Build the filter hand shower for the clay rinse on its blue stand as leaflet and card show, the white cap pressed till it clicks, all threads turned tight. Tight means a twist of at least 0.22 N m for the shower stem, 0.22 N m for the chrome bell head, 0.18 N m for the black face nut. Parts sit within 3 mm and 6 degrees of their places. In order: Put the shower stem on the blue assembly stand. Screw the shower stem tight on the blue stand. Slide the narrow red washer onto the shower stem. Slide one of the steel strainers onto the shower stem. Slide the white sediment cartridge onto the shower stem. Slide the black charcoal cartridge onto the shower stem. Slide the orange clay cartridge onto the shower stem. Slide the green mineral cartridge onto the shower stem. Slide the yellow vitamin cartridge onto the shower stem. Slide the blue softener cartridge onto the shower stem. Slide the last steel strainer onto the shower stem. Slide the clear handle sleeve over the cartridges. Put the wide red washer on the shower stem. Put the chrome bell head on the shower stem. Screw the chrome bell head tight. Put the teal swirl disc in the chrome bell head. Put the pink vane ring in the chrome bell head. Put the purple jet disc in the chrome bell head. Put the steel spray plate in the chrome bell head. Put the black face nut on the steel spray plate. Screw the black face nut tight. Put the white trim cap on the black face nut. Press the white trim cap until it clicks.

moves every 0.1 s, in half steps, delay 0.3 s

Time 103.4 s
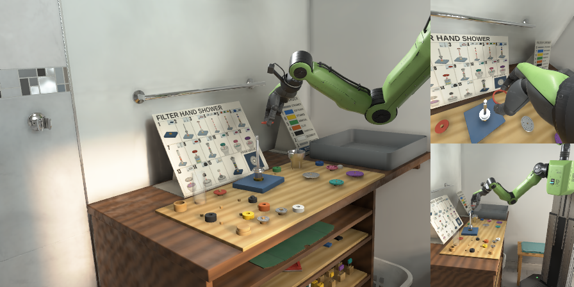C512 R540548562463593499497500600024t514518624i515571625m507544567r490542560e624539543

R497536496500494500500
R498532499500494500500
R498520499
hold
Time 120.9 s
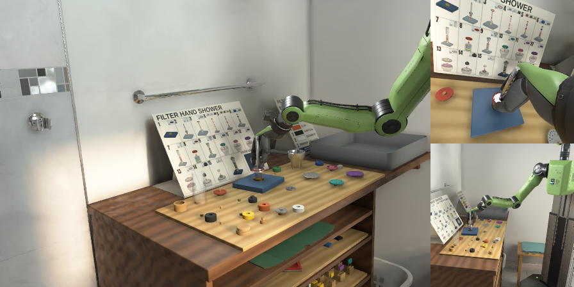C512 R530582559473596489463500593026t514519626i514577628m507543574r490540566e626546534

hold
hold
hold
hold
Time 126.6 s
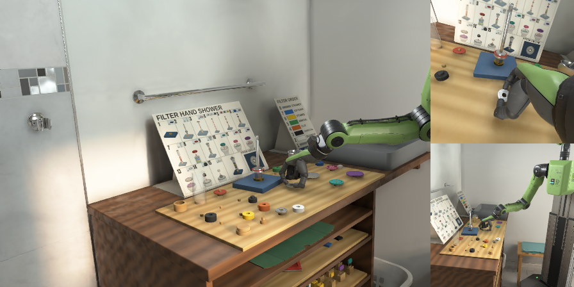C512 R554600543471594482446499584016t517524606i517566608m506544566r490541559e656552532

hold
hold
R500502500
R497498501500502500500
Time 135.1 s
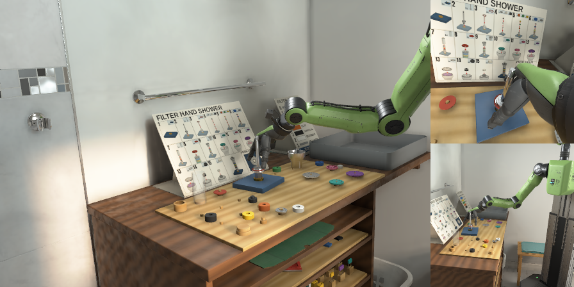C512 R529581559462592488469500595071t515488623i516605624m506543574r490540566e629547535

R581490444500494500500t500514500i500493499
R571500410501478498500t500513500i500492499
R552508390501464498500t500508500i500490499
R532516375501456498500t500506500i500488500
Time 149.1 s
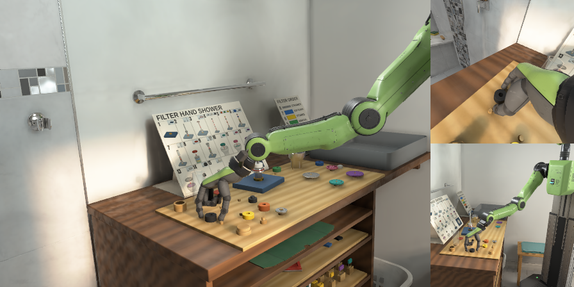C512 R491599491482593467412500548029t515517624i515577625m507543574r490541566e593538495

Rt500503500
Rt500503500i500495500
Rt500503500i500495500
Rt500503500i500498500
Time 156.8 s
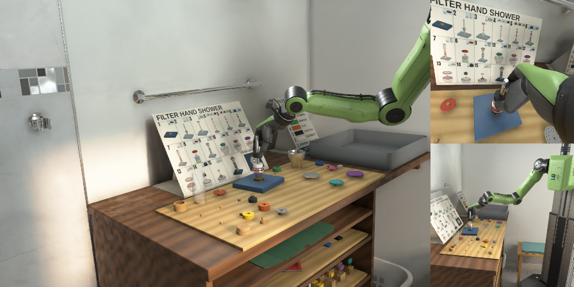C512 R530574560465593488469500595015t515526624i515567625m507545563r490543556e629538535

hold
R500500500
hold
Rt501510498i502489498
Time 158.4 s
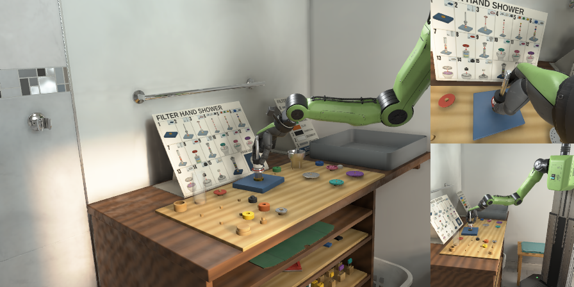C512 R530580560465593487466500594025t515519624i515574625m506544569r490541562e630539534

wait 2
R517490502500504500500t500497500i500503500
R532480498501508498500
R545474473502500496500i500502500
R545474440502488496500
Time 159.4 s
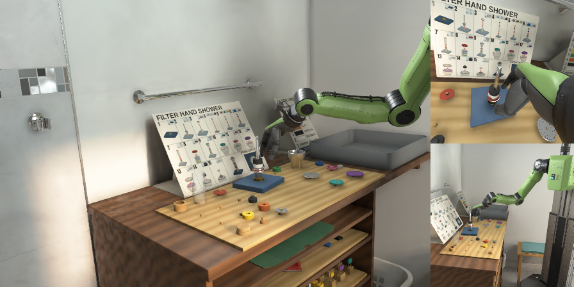C512 R537576556466593488467500594029t514516624i515577625m506543574r490541566e638540535

R470518389503454495500
R470520389504454495500
R468520388504454495500
R464524387504454495500
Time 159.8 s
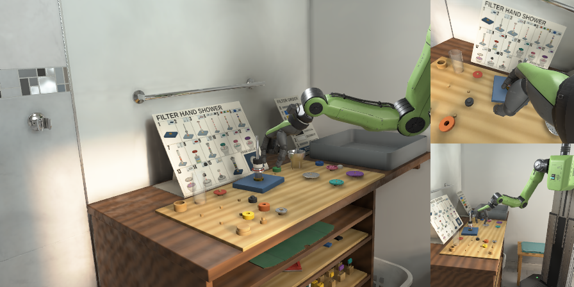C512 R538576532476595482439500579029t514516624i515577625m506543574r490541566e638546524

R461526385505454498500
R460528387505456498500
R463528395505460498500
R466528405505464498500
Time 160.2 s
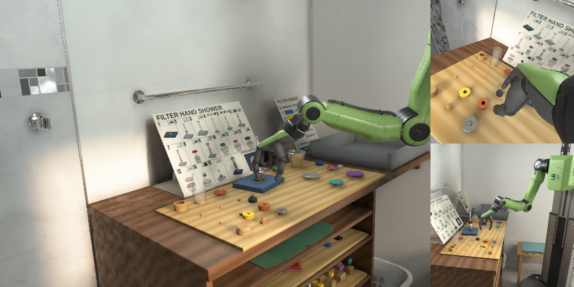C512 R531580510486597478416500555029t514516624i515577625m506543574r490541566e631549507

R475524432503474499500
R485518457502486501500
R494510479500494500500
hold
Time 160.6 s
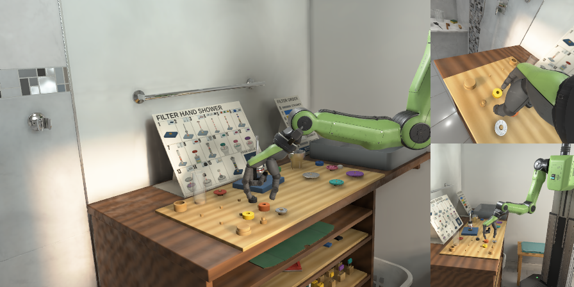C512 R524587488494598479404500528029t514516624i515577625m506543574r490541566e623548492

hold
hold
B500500495
B500500480
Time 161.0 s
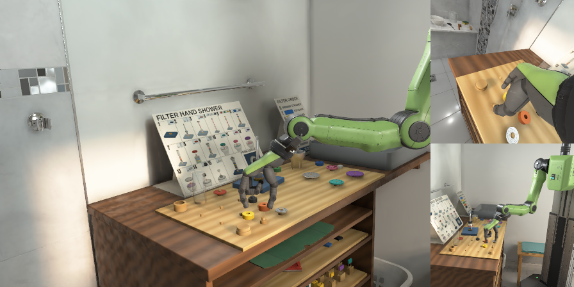C512 R522589482496598480402500521029t514516624i515577625m506543574r490541566e621547489

B500500462
R501500503 B500500451
B500500452
B500500465
B500500484
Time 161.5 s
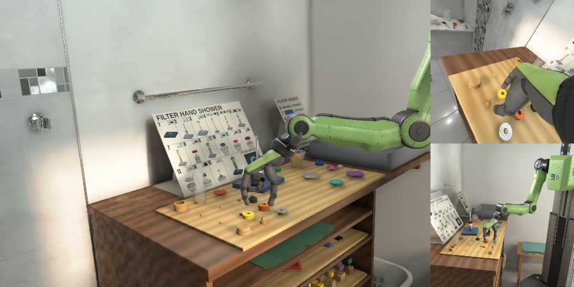C512 R524589490495598480404500526029t514516624i515577625m506543574r490541566e623547491

R497500496
hold
hold
hold
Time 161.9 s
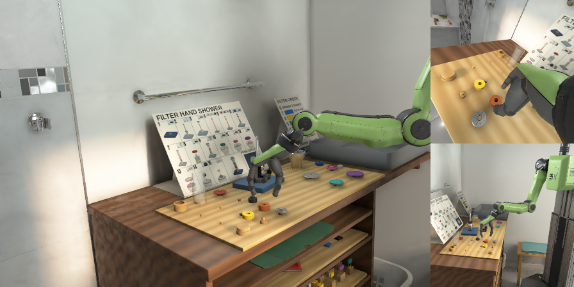C512 R529589505493598480407500536029t514516624i515577625m506543574r490541566e628547496

hold
hold
hold
hold
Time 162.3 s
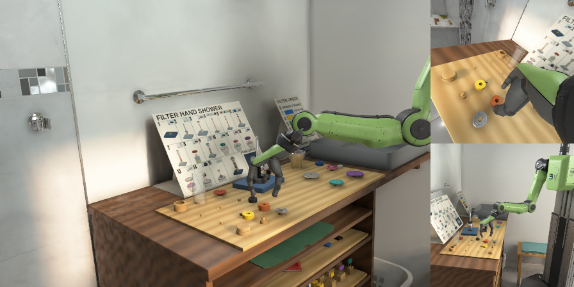C512 R528589504493598480407500536029t514516624i515577625m506543574r490541566e628547496

hold
hold
R501516498
R501530498
R501538498
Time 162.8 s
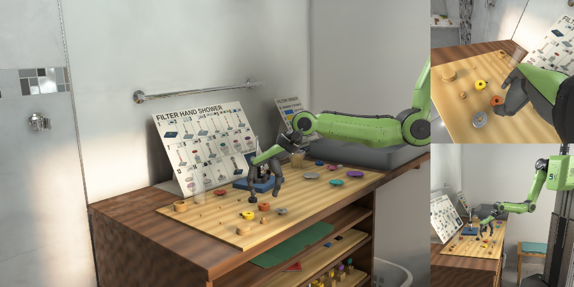C512 R528589504493598480407500536029t514516624i515577625m506543574r490541566e628547496

R500536500
R500530500
R500518500
R500508500
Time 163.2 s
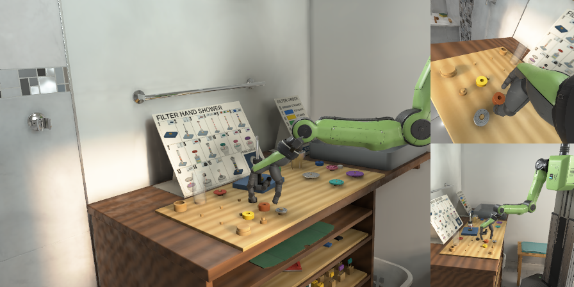C512 R528595504493598480407500536029t514516624i515577625m506543574r490541566e628547496

hold
hold
hold
Rt500505500i500495500
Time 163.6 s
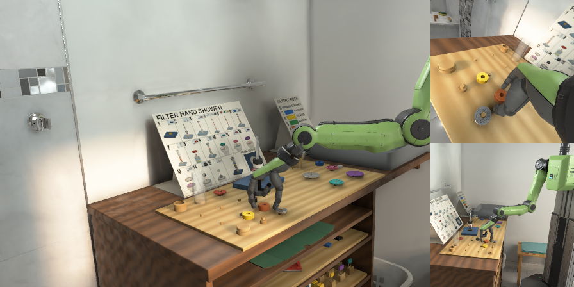C512 R528599504493598481407500536029t514516624i515577625m506543574r490541566e628547496

hold
Ri500495500
Rt500504500i500495500
Ri500495500
Rt500503500i500495500
Rt500503500i500494500
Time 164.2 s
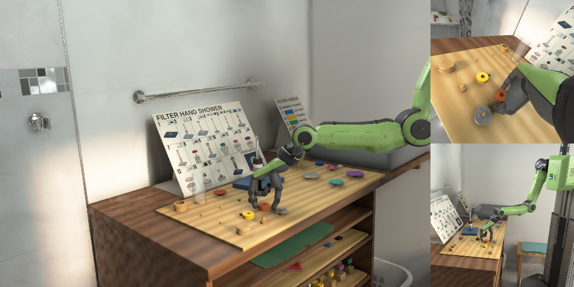C512 R529599504493598481407500536023t515520624i515573625m506543574r490541566e628547496

Rt500503500i500494500
Rt500500501i500499500
Rt501504499i501494498
Rt501510498i501489497m500500497r500500497
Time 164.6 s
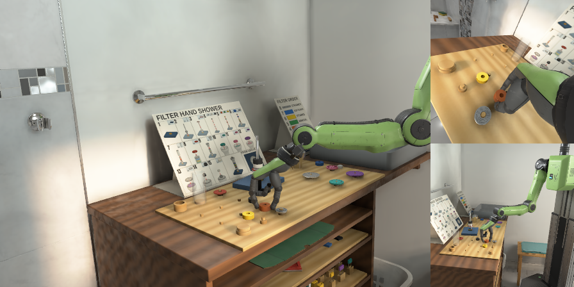C512 R529599504493598481407500536018t515523624i515569626m506543574r490541566e628547496

Rt502515496i502485496
R499488502i502487496m500500497r500500497
R501468503t501516496i502486496m500500497r500500497
R502440514500504500500m500500497
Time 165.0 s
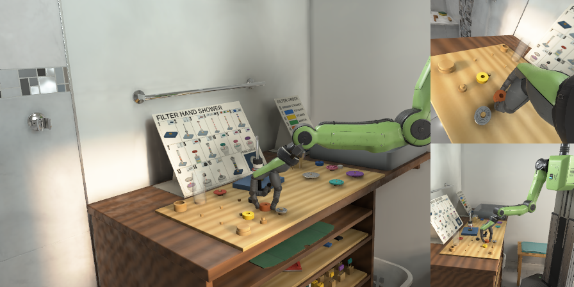C512 R529598504493598481407500536016t515524624i515566625m506543574r490541566e628547496

R506418534500510500500t501515497m500500497r500500497
R507404555500516500500
R510404570500522500500m500500497r500501497
R511410581500528500500
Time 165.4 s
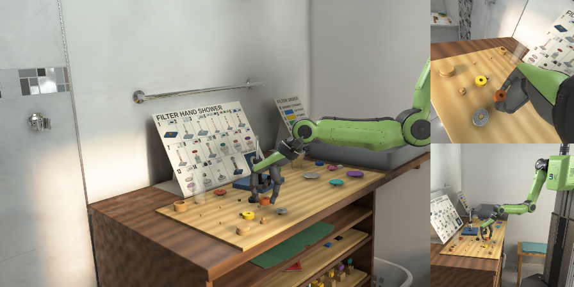C512 R529592505493598481407500537015t515525624i515565625m506544569r490541561e628547496

R512418588500530500500
R513424596501534498500m500500497r500501498
R515432601501536498500
R513436605500540500500
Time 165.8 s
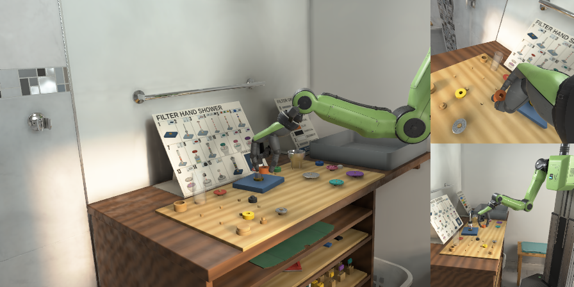C512 R531573519489598482414500551015t515525624i515565625m506544566r490542558e627546505

R514442607500542500500m500501499r500501499
R517452606500540500500
R517468602501536498500
R513488582501528498500
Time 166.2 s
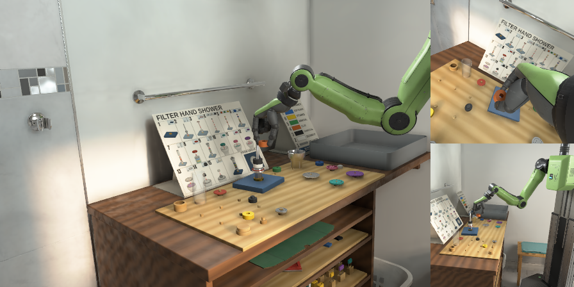C512 R533558539485598485430500571015t515525624i515565625m506544563r490542556e625542520

R508508555500518500500
R505516527
R504510511502502501500
hold
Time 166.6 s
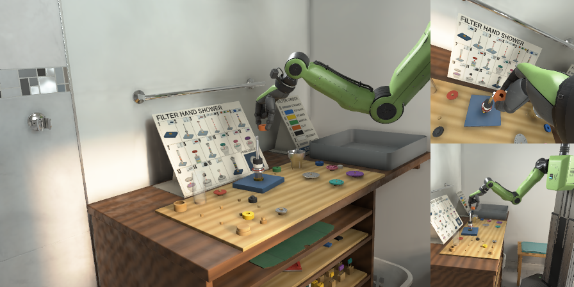C512 R536551559482598489451500587015t515525624i515565625m506545563r490543556e623536532

hold
hold
hold
hold
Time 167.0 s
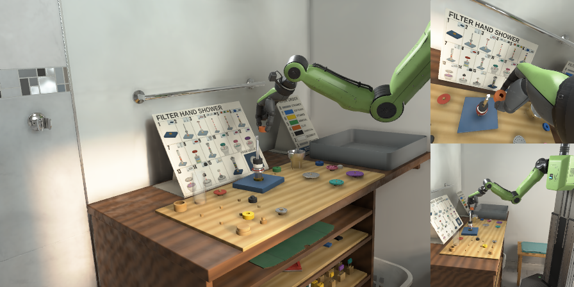C512 R536553563481598491454500589015t515525624i515565625m506545563r490543556e624536534

hold
R490502493500496500500
R479502488500492500500
R472502484500490500500
R472504484500490500500
R481506489500492500500
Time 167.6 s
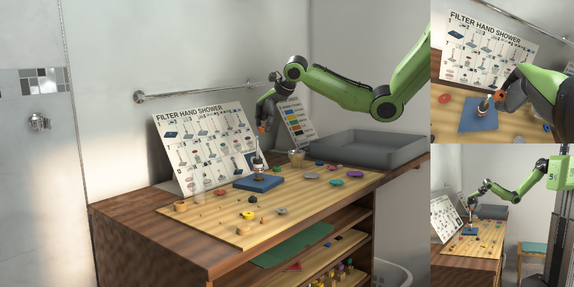C512 R535554562482598490452500588015t515525624i515565625m506545563r490543556e624536533

R490508493
R497508496500498500500
R499512497
R500526500500498500500
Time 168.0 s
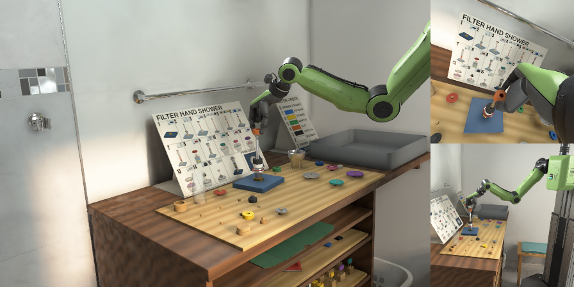C512 R530555560482598489447500585015t515525624i515565625m506545563r490543556e620535531

R500540500
R500552500500496500500
R500558500500496500500
R500560500500496500500
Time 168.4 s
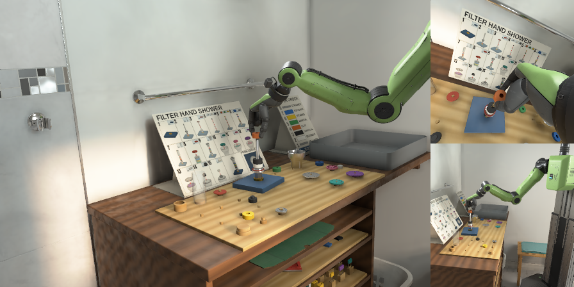C512 R530559560483598489446500584015t515525624i515565625m506545563r490543556e621536530

R501554498500496500500
R501540498
R500526500501498503500
R500514500
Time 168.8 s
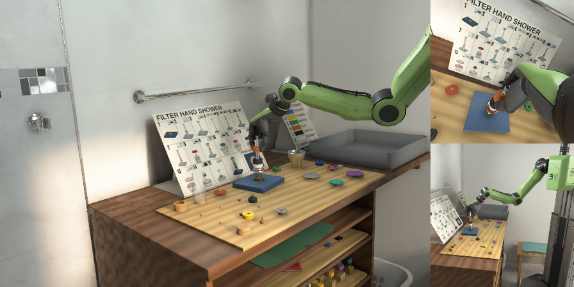C512 R530569560483598488444500583015t515525624i515565625m506545563r490543556e623538528

hold
Rt500515496
hold
R500500500501500498500t500511497i502489497
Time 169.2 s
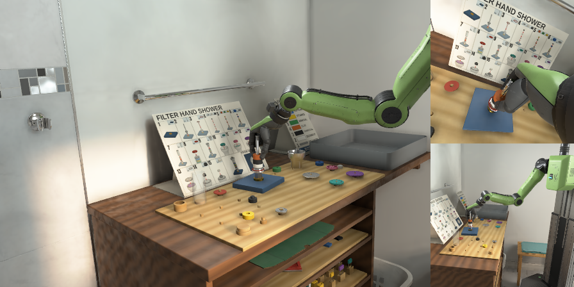C512 R530576560482598488442500581015t515525624i515566625m506545563r490543556e625539527

Rt501504499i501496499
Rt501499500i500501500
R500500500500500500500t501498500i500502500
Rt501497500i500503500
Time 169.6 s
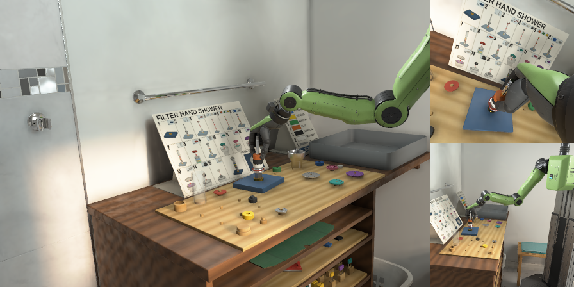C512 R530576560483598488442500581015t514525624i515566625m506545563r490543556e625539527

Rt500496500i500504500
Rt500494500i500507500m500499505r500498504
Rt500497500m500498507r500497506
Rm500498508r500498507
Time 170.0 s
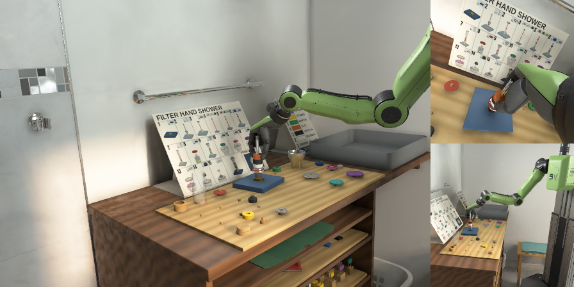C512 R530576560483598488442500581020t515522624i515569625m506545563r490543556e625539527

Ri500501500m500500506r500499506
Rm500501505r500500504
Rr500500503
hold
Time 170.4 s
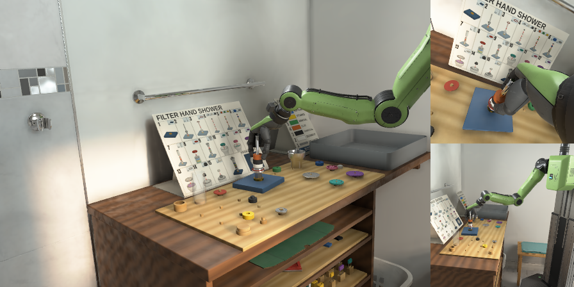C512 R530576560483598488442500581025t515518624i515575626m506542570r490541562e625539527

hold
R504484506500504500500t500498500i500502500
R510470516500510500500
R525476544500518500500
R542496569500528500500
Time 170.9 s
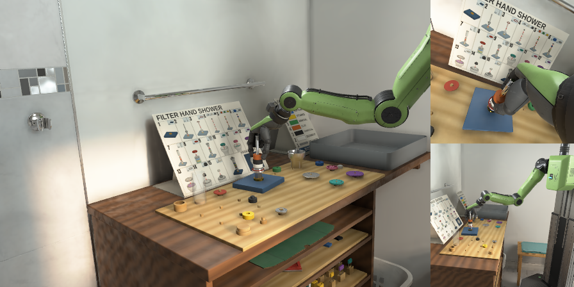C512 R530576560483598488442500581026t515518624i515575626m506544574r490541566e625539527

R552518585500532500500
R554534589500532500500
R553544588500530500500
R550548585500526500500
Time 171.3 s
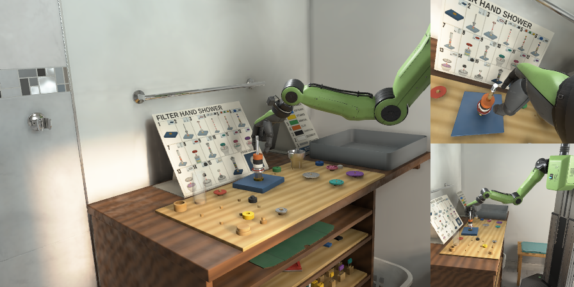C512 R535572568482598490453500588028t515517624i515577626m506544574r490541566e627537533

R545548576500522500500
R538544563500516500500
R527536545500510500500
R518524527
